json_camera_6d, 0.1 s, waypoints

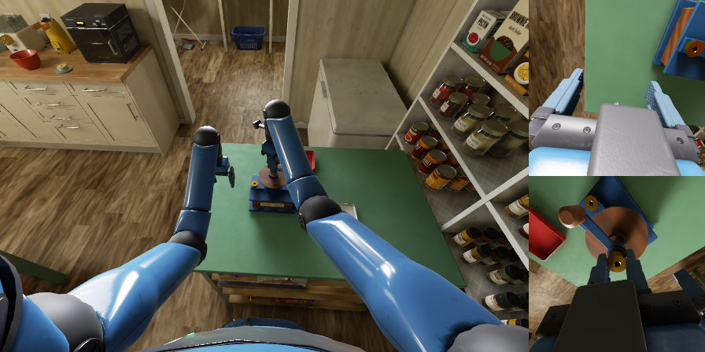R 37 -47 822, 0 61 79, -58 64 -50, 27. L -173 25 843, 0 61 79, 100 5 -4, 94. Base. Camera 864, 0 -61 -79
{"right": {"position": [0.037, -0.047, 0.822], "rotation": [0.816, 0.456, -0.356, -0.579, 0.644, -0.500], "gripper": 0.027}, "left": {"position": [-0.173, 0.025, 0.843], "rotation": [0.061, -0.787, 0.614, 0.998, 0.048, -0.037], "gripper": 0.094}, "base": [0.000, 0.000, 0.000]}

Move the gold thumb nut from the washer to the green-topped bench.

{"right": {"position": [0.037, -0.047, 0.820], "rotation": [0.998, -0.048, 0.036, 0.060, 0.788, -0.613], "gripper": 0.016}, "left": {"position": [-0.173, 0.025, 0.843], "rotation": [0.061, -0.787, 0.613, 0.998, 0.048, -0.037], "gripper": 0.094}, "base": [0.000, 0.000, -0.001]}
